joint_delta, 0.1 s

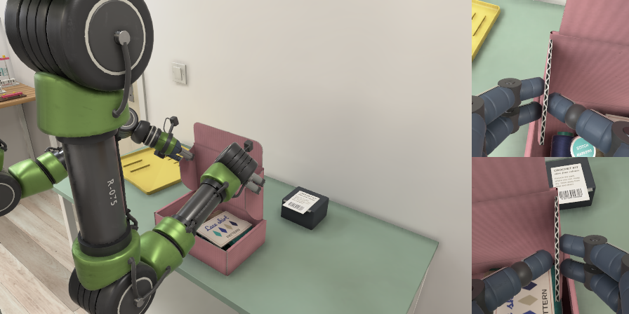R joints -5 -8 116 42 -63 76, 568 -118 1029, 73 1 -68, -2 -100 -4, 5, tips 0 -7 139, 12 15 143, -12 15 143. L joints -5 -9 117 41 -62 77, 563 127 1028, 73 2 -68, 6 -100 4, 0, tips 0 4 139, 12 -12 144, -12 -13 143. Torso joints 745. Base. Camera -152 -630 1553, 70 55 -45, 63 -78 2

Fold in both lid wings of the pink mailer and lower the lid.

R507500500506496495495t500509497i500487497m500491498 L507500501505495496500t500491496i500513496m500510497 B500500500
